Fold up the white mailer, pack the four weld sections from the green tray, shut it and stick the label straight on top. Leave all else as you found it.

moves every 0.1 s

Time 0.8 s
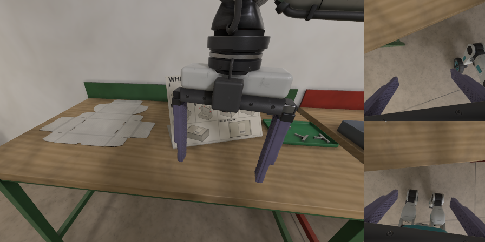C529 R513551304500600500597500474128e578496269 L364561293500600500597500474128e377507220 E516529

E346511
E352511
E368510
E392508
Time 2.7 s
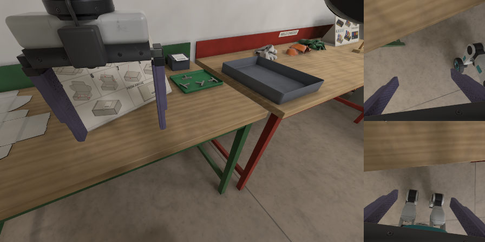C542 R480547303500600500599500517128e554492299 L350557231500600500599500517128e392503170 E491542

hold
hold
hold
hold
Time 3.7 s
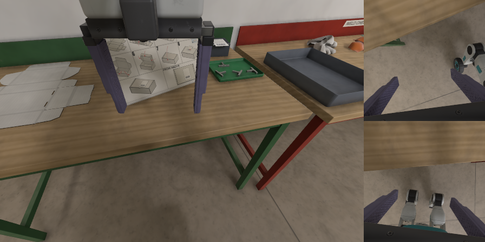C545 R492546307500600500600500501128e565491290 L352556256500600500600500501128e384502189 E500545

B500500518
B500500525
L500500499 B500500532
R499500500 B500500538
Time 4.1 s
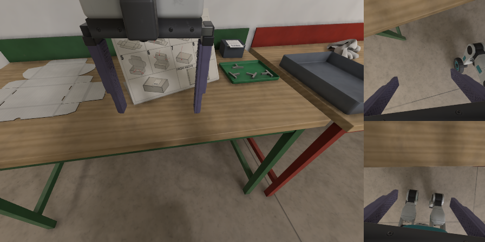C545 R492546307500600500600500501128e564491290 L352556256500600500600500501128e384502189 E500545

B500500544
B500500550
L499500499 B500500555
B500500559
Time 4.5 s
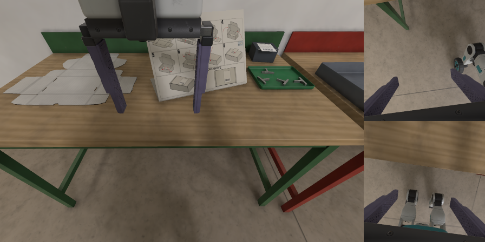C545 R492546307500600500600500501128e566491289 L352556255500600500600500501128e383502191 E500545

B500500564
B500500568
B500500572
B500500575
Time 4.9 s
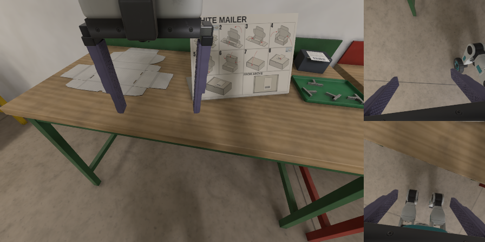C545 R492546307500600500600500501128e566491289 L352556255500600500600500501128e383502192 E500545

B500500577
B500500579
B500500581
L500500499 B500500582
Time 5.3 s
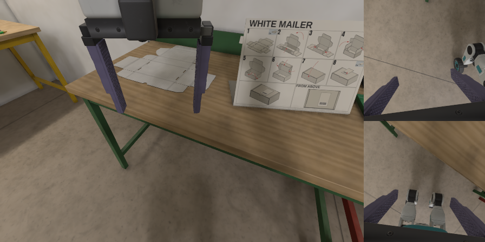C545 R492546307500600500600500501128e566491289 L352556255500600500600500501128e383502192 E500545

R499500500 B500500582
B500500582
B500500581
B500500579
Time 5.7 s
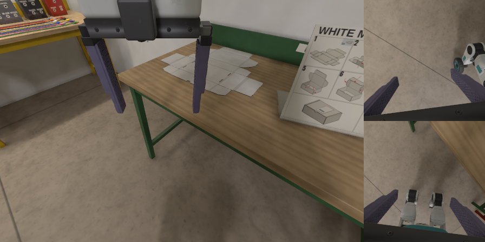C545 R492546307500600500600500501128e566491289 L352556255500600500600500501128e383502192 E500545

B500500578
B500500576
B500500572
B500500568
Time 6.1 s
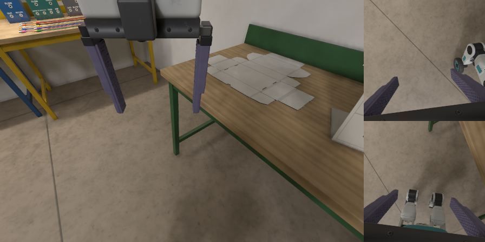C545 R492546307500600500600500501128e566491289 L352556255500600500600500501128e383502191 E500545

R501500500 B500500565
L500500501 B500500561
B500500556
B500500551
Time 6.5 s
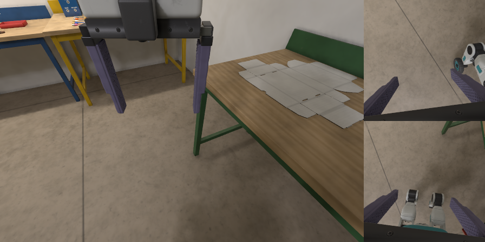C545 R492546307500600500600500501128e566491289 L352556255500600500600500501128e383502191 E500545

B500500545
B500500539
L501500501 B500500533
B500500527
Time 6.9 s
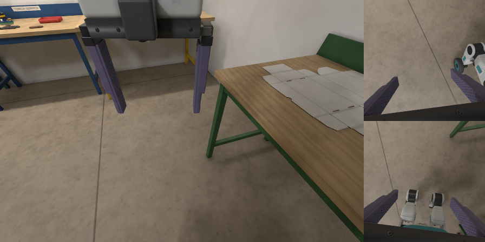C545 R492546307500600500600500501128e565491290 L352556255500600500600500501128e384502190 E500545

R501500500 B500500520
B500500513
L500500501 B500500506
B502500502
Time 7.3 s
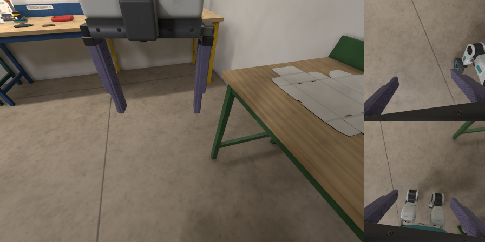C545 R492546307500600500600500501128e564491291 L352556256500600500600500501128e384502189 E500545

B507500500
B515500500
B523500500
B530500500
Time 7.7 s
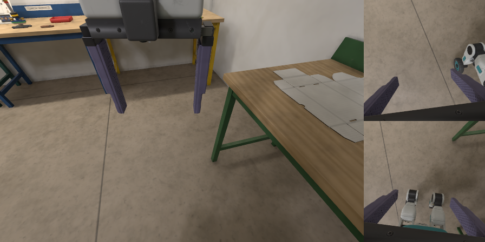C545 R492546307500600500600500501128e564491289 L352556256500600500600500501128e384502187 E500545

B536500500
B542500500
B548500500
B553500500
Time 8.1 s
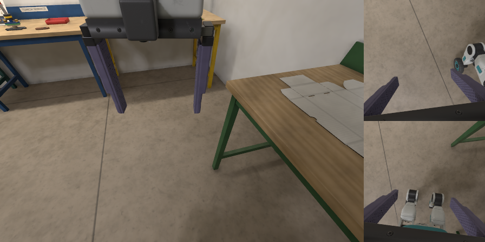C545 R492546307500600500600500501128e564491288 L352556256500600500600500501128e384502186 E500545

B557500500
B561500500
B564500501
B567500501
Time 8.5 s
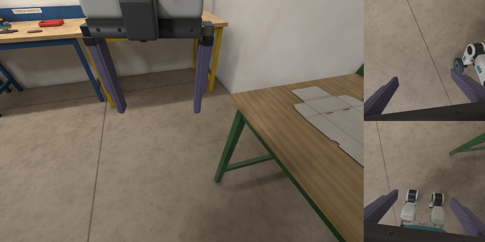C545 R492546307500600500600500501128e564491287 L352556256500600500600500501128e384502185 E500545

B569500500
B570500500
B570500500
B569500500
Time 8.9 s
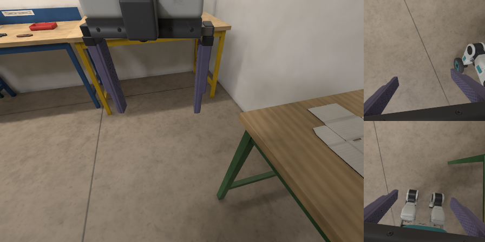C545 R492546307500600500600500501128e564491287 L352556256500600500600500501128e384502185 E500545

B568500500
B565500500
B562500500
B559500500
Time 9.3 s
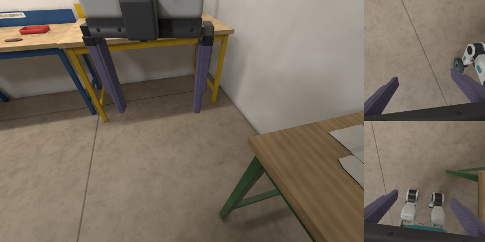C545 R492546307500600500600500501128e564491287 L352556256500600500600500501128e384502186 E500545

B555500500
B550500500
B544500500
B538500500
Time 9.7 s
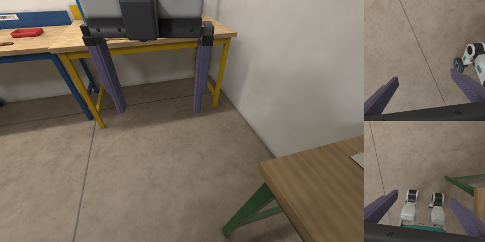C545 R492546307500600500600500501128e564491288 L352556256500600500600500501128e384502187 E500545

B532500500
B526500501
B518500501
B511500500
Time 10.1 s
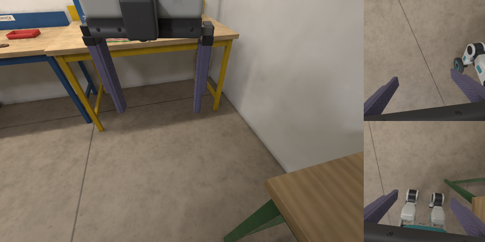C545 R492546307500600500600500501128e564491290 L352556256500600500600500501128e384502188 E500545

hold
B500500496
B499500489
B500500481
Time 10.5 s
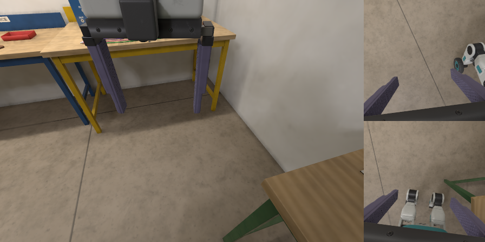C545 R492546307500600500600500501128e564491291 L352556256500600500600500501128e384502188 E500545

B501500474
R501500500 L501500501 B501500468
B500500462
B500500455
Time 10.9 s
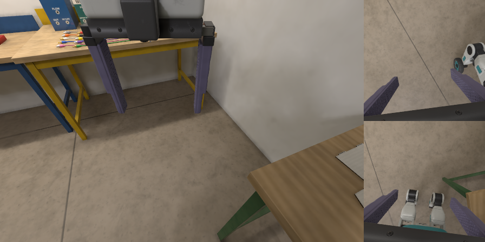C545 R492546307500600500600500501128e563491292 L352556256500600500600500501128e384502187 E500545

B501500449
L500500501 B501500444
B500500439
R501500500 B500500434
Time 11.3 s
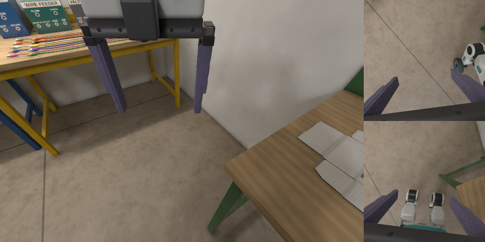C545 R492546307500600500600500501128e563491292 L352556256500600500600500501128e384502186 E500545

B500500430
L500500501 B500500427
B500500424
B501500422
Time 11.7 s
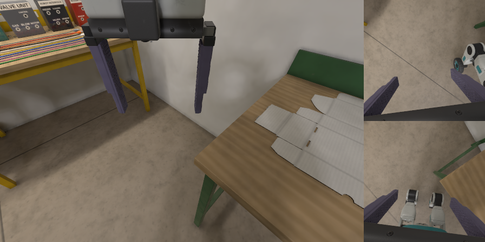C545 R492546307500600500600500501128e562491292 L352556256500600500600500501128e384502186 E500545

B501500420
B500500419
B500500418
B500500418
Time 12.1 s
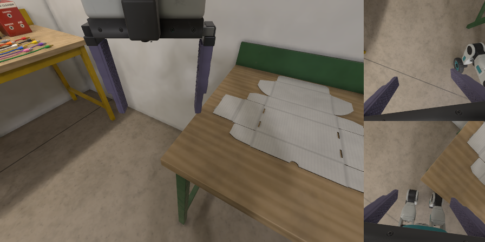C545 R492546307500600500600500501128e562491293 L352556256500600500600500501128e384502186 E500545

B501500419
B501500421
B500500423
B500500426
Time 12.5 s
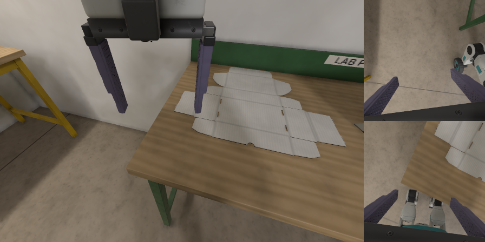C545 R492546307500600500600500501128e563491292 L352556256500600500600500501128e384502186 E500545

B500500429
L500500500 B500500433
B501500437
B501500442
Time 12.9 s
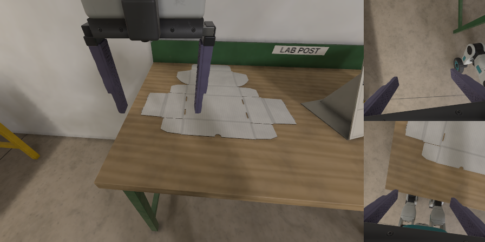C545 R492546307500600500600500501128e563491292 L352556256500600500600500501128e384502187 E500545

L500500500 B500500448
B500500453
B500500459
R499500500 L500500500 B500500466
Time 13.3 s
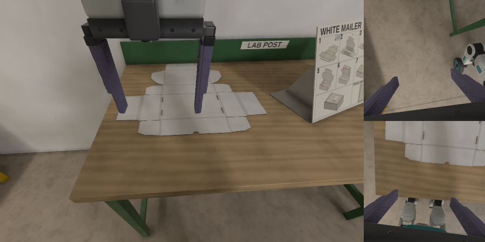C545 R492546307500600500600500501128e564491291 L352556256500600500600500501128e384502188 E500545

L500500499 B500500473
B500500479
B500500486
L499500499
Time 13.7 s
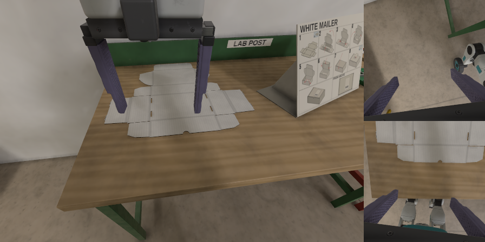C545 R492546307500600500600500501128e564491291 L352556256500600500600500501128e384502189 E500545

R499500500
hold
hold
hold
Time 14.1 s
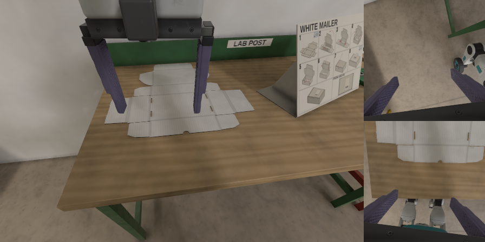C545 R492546307500600500600500501128e564491291 L352556256500600500600500501128e384502189 E500545

R515505515500499500482 L500500500500500500460
R531510531500498500463 L500500500500500500460
R537513537500498500500 L501499501500500500460
R536513536500498500460 L500500500
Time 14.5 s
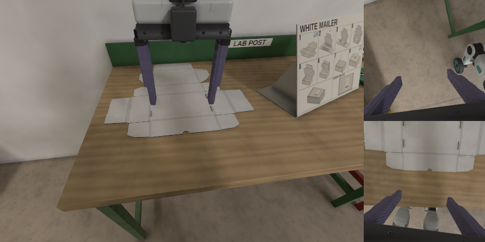C545 R505550319500600500600500503100e572496293 L352556256500600500600500501100e384502189 E500545

R535512535500498500462 L499501499500500500460
R536512536500498500465 L500500500500500500460
R536512536501497499500e515510502 L501500500500500500460
R535511536501497499482e512508501 L500500500500500500460
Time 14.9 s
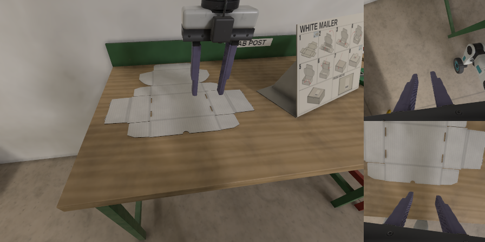C545 R520556336500600500600500508044e581502295 L352556256500600500600500501020e384502189 E500545

R535511536 L499500500500500500469
R535512536500498500482
R535512536
R535512536501498500482
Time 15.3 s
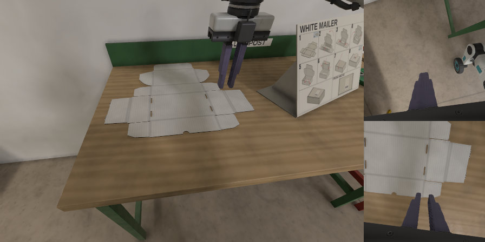C545 R536561352499600499599501510008e584507296 L352556256500600500600500501000e384502189 E500545

R535512536501497499500
R533511533
R519507520501499499500
R506502507
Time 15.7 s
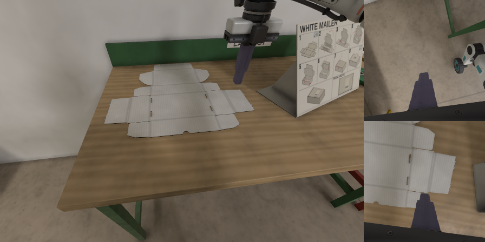C545 R547565363500600499599500513000e582512298 L352556256500600500600500501000e384502189 E500545

hold
R499499500501500500500
hold
hold
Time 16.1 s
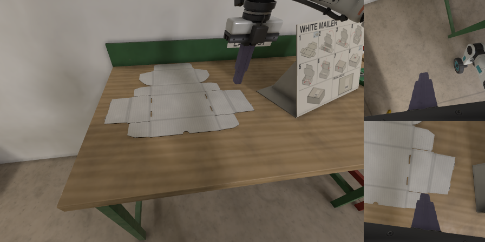C545 R547565363500600500599500513000e583512298 L352556256500600500600500501000e384502189 E500545

L500500501
L500501503500501500500
L500502505501502500500e496505502
L500503507501503501500e494509502
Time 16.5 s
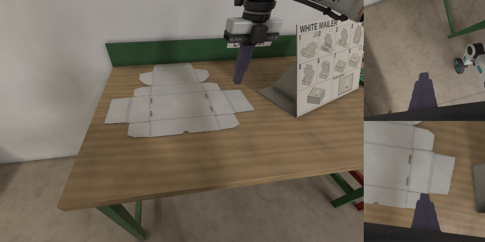C545 R547565363500600500599500513000e583512298 L352557257500600501600500499000e383503189 E500545

L500503510502504501500e492511504
L501504514503505501500e491512506
L501504517503506501500e489514508
L501504521503507501500e488516510
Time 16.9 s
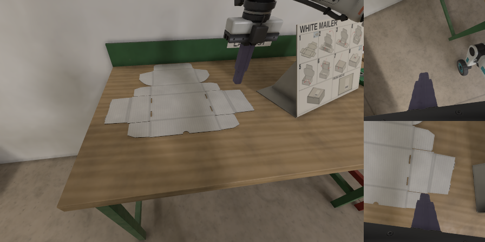C545 R547565363500600500599500513000e583512298 L352558264499600505599502490000e379509192 E500545

L501505525504508502500e487518512
L503505528505509503500e487520514
L504505533506510504500e486522518
L505505538506512504500e486522521
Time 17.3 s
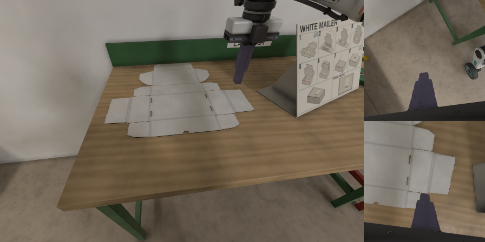C545 R547565363500600500599500513000e583512298 L354560278495599513597508476000e373517198 E500545

L507507544507514505500e487520525
L510509550508516507500e488520529
L515510557508518509500e489521532
L522512564510521511500e491519536
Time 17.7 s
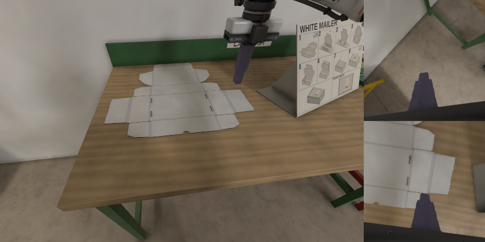C545 R547565363500600500599500513000e583511298 L359565301489596526585523453000e367526212 E500545

L531514570511525513500e493519538
L542515575512529514500
L557516578514533515500
L574514577516537516500
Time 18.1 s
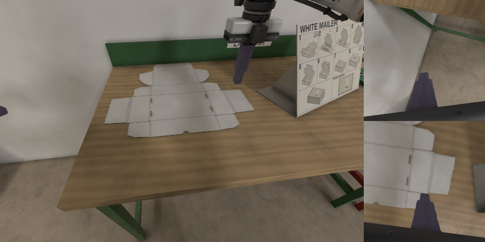C545 R547565363500600500599500513000e583511298 L380571335487586550548549428000e365534231 E500545

Re500500500 L590507575519540517500e507513548
L604496571524544518500e511508548
L611479564529545518500e513506544
L606466553533543518500e515504539
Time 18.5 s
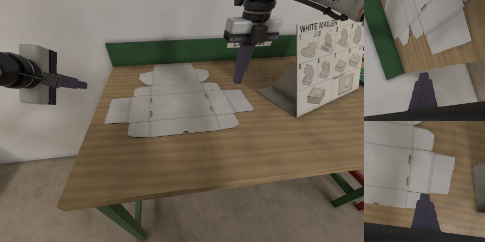C545 R547565363500600500599500513000e583511298 L426566365509559580483580442000e370539254 E500545

L594452543536539519500e515501533
L580444533537534519500e514500527
L569440523538531520500e512495522
L560441514539528522500e511492518
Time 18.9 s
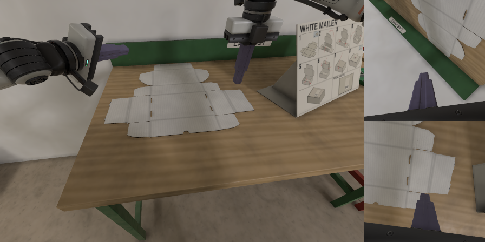C545 R547564363500600500599500513000e583511298 L461541379541519589442581510000e377537267 E500545

L554445505540526524500e512493515
L550453496539525526500e511492515
L548466487538524527500e511492514
L545479481537523528500
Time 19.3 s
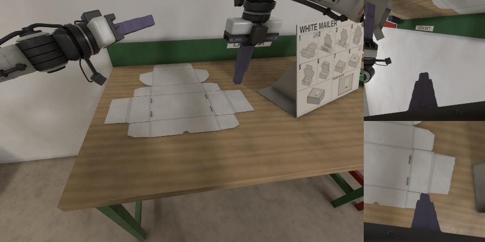C545 R547565363500600500599500513000e583512298 L484524376571494570434529569000e382534275 E500545

L542492476536523530500
L537505473534523531500
L531519471531523531500
L524529472529523532500
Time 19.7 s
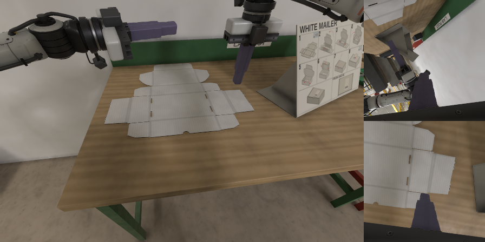C545 R547565363500600500599500513000e583512298 L499528364592506539466462586000e387528280 E500545

L515537474526523532500
L505542477523523532500
L496545480521523532500
L488544483518522532500
